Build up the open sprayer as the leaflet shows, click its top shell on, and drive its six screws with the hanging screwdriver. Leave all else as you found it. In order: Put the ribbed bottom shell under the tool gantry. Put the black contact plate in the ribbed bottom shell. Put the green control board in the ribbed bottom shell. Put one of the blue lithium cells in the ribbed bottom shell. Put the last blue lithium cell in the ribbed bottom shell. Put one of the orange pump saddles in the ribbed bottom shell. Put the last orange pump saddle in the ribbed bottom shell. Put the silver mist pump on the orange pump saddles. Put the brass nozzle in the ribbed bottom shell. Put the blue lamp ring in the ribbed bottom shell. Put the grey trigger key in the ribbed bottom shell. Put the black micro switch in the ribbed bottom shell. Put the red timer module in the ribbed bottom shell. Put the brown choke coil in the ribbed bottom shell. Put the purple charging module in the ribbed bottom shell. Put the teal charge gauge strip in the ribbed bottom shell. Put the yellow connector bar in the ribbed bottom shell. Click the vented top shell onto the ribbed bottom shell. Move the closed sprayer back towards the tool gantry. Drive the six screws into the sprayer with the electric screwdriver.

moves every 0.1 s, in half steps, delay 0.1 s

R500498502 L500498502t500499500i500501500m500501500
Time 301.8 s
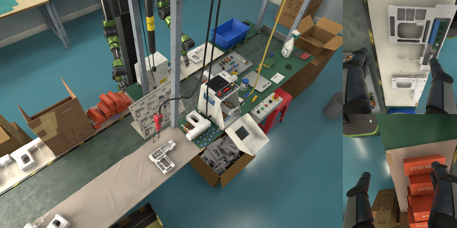C554 R393849573500600500560500420126t500425646i512574647m488574647e383764638 L524849650500600500440500580126t500575645i512426647m488426647e486760700

R488488506494498498500 L500494508494500494500t500491500i500509500m500509500
R472472514484494496500 L502488518484502486500t500494502i500503501m500503501
R450454522476492494500 L504476534478504480500t500486504i500510503m500510503
R430438529474492494500 L506460550478508476500t500497499i500504499m500504499
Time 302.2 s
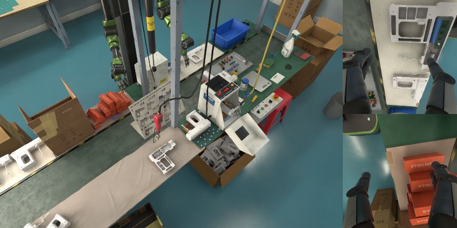C554 R391847573502600495562495422126t500425646i512574647m488574647e381765642 L524848651505600495440507580120t500569647i512431647m488431647e483762704

R412426531474494496500 L510446566482512474500t500500498i500502499m500502499
R396418535474496498500 L513436580486516474500t500503497i500500498m500500498
R386414539476498502500 L519426590492520472500t500497500i500502500m500502500
R380412545478502506500 L521418598498524470500t500483502i500513502m500513502
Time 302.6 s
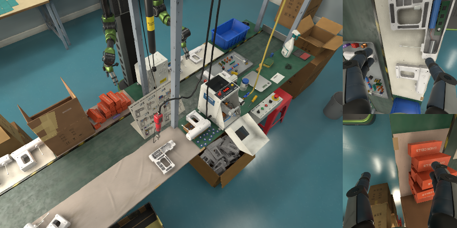C554 R373832580505597477565480426126t500425646i512574647m488574647e376768665 L527837665520596482451526583112t500565646i512436647m488436647e468768724

R380414553482504508500 L523412604504528470500t500495501i500503501m500503501
R380416561486506510500 L523410608512528472500t500488501i500510501m500510501
R381418569490506512500 L525408610518528474500t500509498i500494498m500494498
R383422577494508516500 L525408608522526476500
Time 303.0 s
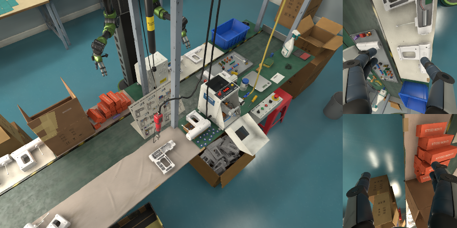C554 R354818588501595469564475427126t500425646i512574647m488574647e377767676 L531823681532593481468530590092t500554647i512445648m488445648e459768734

R389424585498510516500 L525408608524522480500
R395428593500512516500 L525410608526518484500
R403430601504512516500 L525410606528514488500i500499500m500499500
R409432611506514518500 L525410606526510492500
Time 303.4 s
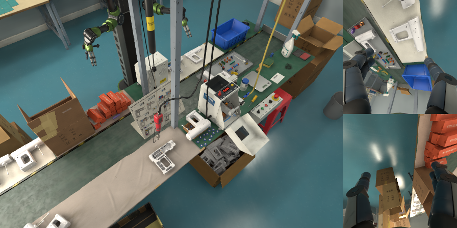C554 R335805603491594467562479424126t500425646i512574647m488574647e385765685 L536807699540591488483520597109t500564645i512437646m488437646e450766740

R419434617510516516500 L527408606524506498500
R429438621512516516500 L527408608520502502500
R441444620516516514500 L527408608516502502500
R453452612516516512500 L527410608514504498500
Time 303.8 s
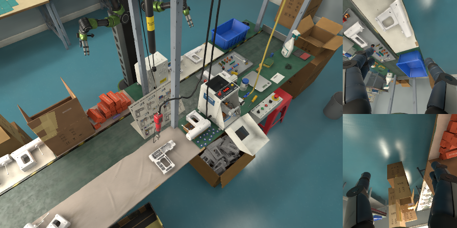C554 R321794624480594473556488418126t500425646i512574647m488574647e396763687 L541791718541591498488508599110t500564645i512437647m488437647e447766738

R465460596516514508500 L525412606512508494500
R475468580514512506500 L523416602510510490500
R486478558510508504500 L521424592508510490500
L517434578508508490500
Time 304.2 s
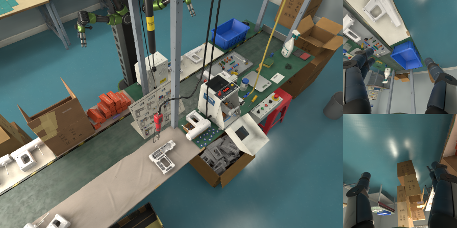C554 R316786642474595483550498413126t500425646i512574647m488574647e405761684 L546774738544590501494502600110t500564645i512437647m488437647e448767732

L514454554
R498500502 L506474530504502496500
hold
L500498502
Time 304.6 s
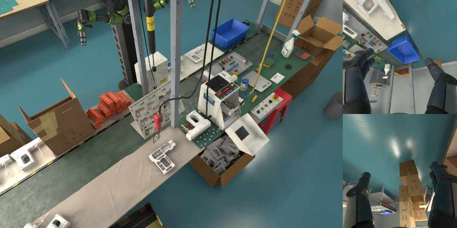C554 R316786643473595484549500413126t500425646i512574647m488574647e405761683 L548768745547588501496500600110t500564645i512437647m488437647e451767730

hold
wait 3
R496500500
hold
hold
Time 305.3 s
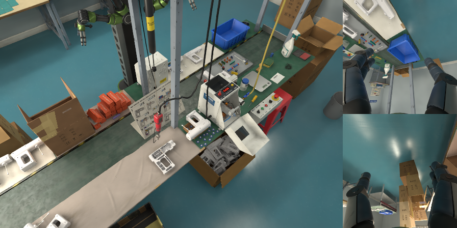C554 R315786643473595485549500413126t500425646i512574647m488574647e405761683 L548768745547588502496500600110t500564645i512437647m488437647e451767730

hold
hold
B501498498
B502492492
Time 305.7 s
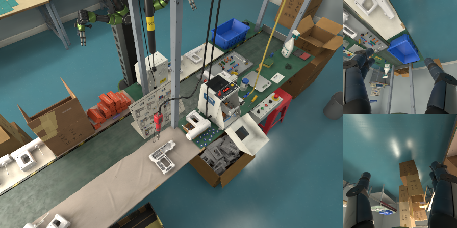C554 R315786643473595485549500413126t500425646i512574647m488574647e405761683 L548768745547588502496500600110t500564645i512437647m488437647e451767730

L498498500 B503483484
B505474476
B507466469
B508459462
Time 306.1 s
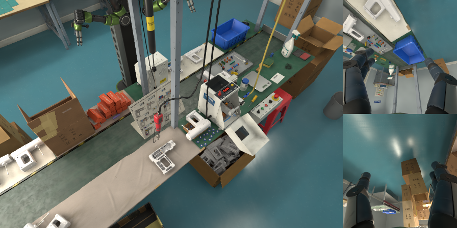C554 R306785643472595486544499410126t500425646i512574647m488574647e399761678 L545769732547588499502500600110t500564645i512437647m488437647e447767723

B508452456
B509446450
B510442445
B511438441
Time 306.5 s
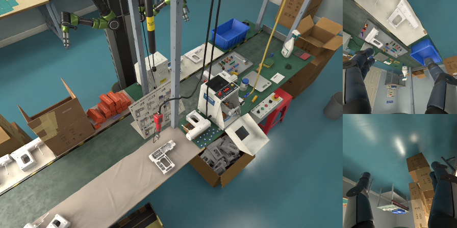C554 R282786641471595490531500405126t500425646i512574647m488574647e380761665 L530768696546588493516500599110t500564645i512437647m488437647e434767703

B511434439
B511432437
B511431436
B511431436
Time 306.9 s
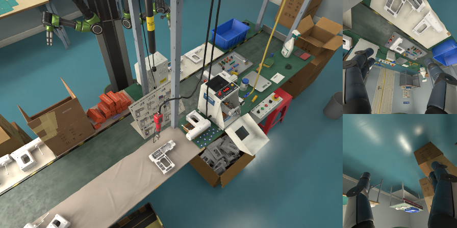C554 R250786645469595496513500401126t500425646i512574647m488574647e352761650 L504768653544588484534500594110t500564645i512437647m488437647e412767678

B511432437
B511435439
B510439442
B510443446
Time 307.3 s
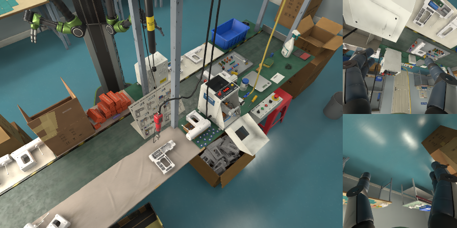C554 R219786655469595501494500400126t500425646i512574647m488574647e320761641 L470768615541588476551500586110t500564645i512437647m488437647e384767657

R504498504 B509448451
B508455457
B507462464
B506469471
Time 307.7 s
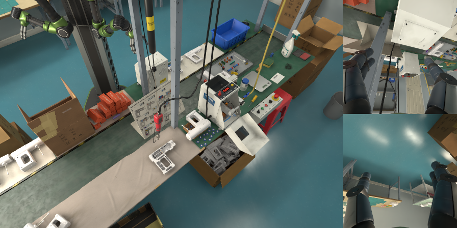C554 R197786667470595506480500402126t500425646i512574647m488574647e295761639 L440768592537588471562500578110t500564645i512437647m488437647e360767645

B505477478
B503485486
B502493494
B508497495
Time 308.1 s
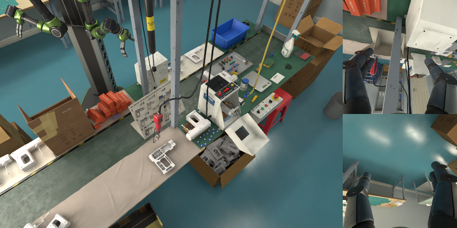C554 R189786672470595508475500403126t500425646i512574647m488574647e282761639 L427768583535588469567500574110t500564645i512437647m488437647e348767640

B521495488
B535490480
B543488476
B544487475
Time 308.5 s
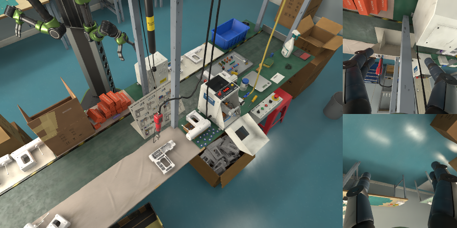C554 R188785669470595508470499404126t500425646i512574647m488574647e279761632 L422768570533588466570501572110t500564645i512437647m488437647e344767631

B537489479
B523493487
B509499495
B506505498
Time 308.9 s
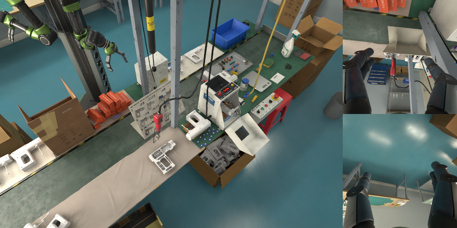C554 R180786658471595511466501406126t500425646i512574647m488574647e270761618 L408768547533588466574499568110t500564645i512437647m488437647e336767614

B512511497
B522518494
B532523492
B541528490
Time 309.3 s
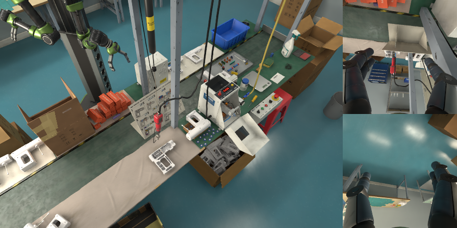C554 R186786657471595510464499407126t500425646i512574647m488574647e273761613 L413767544531588464574501567110t500564645i512437647m488437647e339767607

B547532489
B551535488
B553537487
B554538487
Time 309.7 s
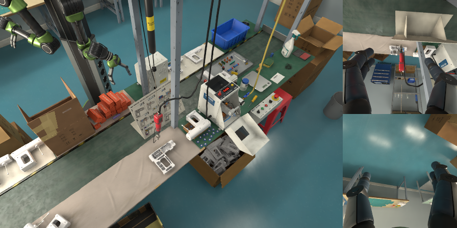C554 R196786634472595512461500408126t500425646i512574647m488574647e281761591 L419768512530588464577500564110t500564645i512437647m488437647e347767584

B554539487
B553537487
B550535487
B546532488
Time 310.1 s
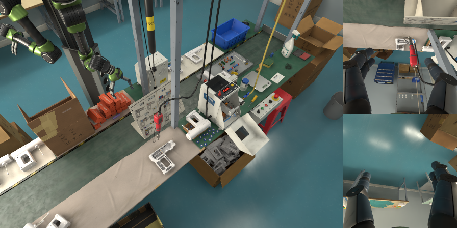C554 R207785612472595513458500409126t500425646i512574647m488574647e291761565 L425768482529588463579500561110t500564645i512437647m488437647e355767555

B540529490
B533524492
B525518494
B516511496
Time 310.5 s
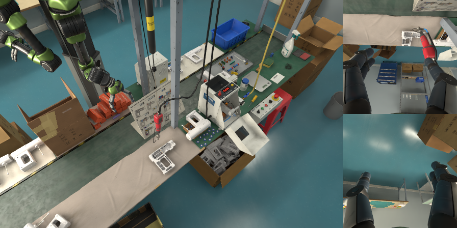C554 R214785595472595514455500411126t500425646i512574647m488574647e297761545 L429769459528588462581500559110t500564645i512437647m488437647e361767534

B507505498
hold
B496497501
B491493503
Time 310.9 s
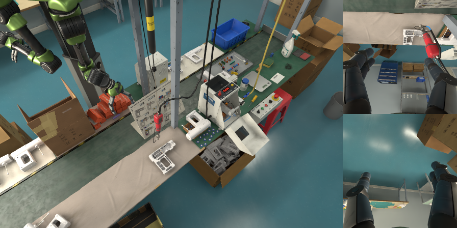C554 R215786594472595514454500411126t500425646i512574647m488574647e298761541 L428768457528588462581500558110t500564645i512437647m488437647e363767528

B492494503
hold
hold
hold
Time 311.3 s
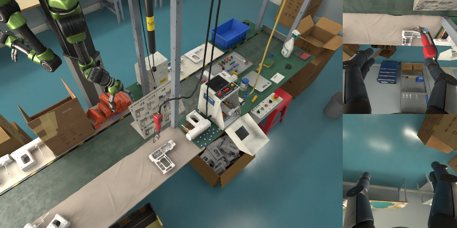C554 R214786597472595513455499411126t500425646i512574647m488574647e297761544 L428768460528588462581500559110t500564645i512437647m488437647e362767532

hold
hold
hold
hold
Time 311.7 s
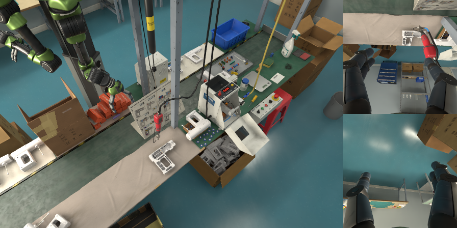C554 R214786596472595514455500411126t500425646i512574647m488574647e297761544 L429768459528588462581500559110t500564645i512437647m488437647e362767532

hold
hold
hold
hold
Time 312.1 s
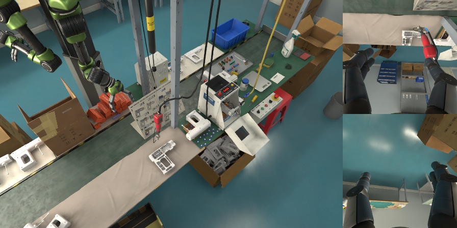C554 R214786596472595514455500411126t500425646i512574647m488574647e297761544 L428768460528588462581500559110t500564645i512437647m488437647e362767532

hold
hold
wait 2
B498499500
B496497501
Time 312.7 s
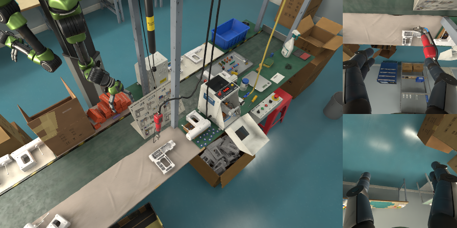C554 R214786596472595514455500411126t500425646i512574647m488574647e297761544 L428768460528588462581500559110t500564645i512437647m488437647e362767532

B496497501
B497498501
R498502502 L498500502 B501501500
R500510500e500512500 L500512500e500512500
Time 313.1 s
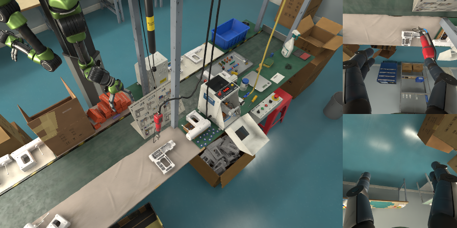C554 R213786598472595513455500411126t500425646i512574647m488574647e297761545 L428768462528588462581500559110t500564645i512437647m488437647e361767533

R502524496e500526500 L502528496e500526500
R502542496e502542500 L502544496e500542500
R500556502e504548498 L500554502e498548504
R498564504e504550498 L498560506e496550506
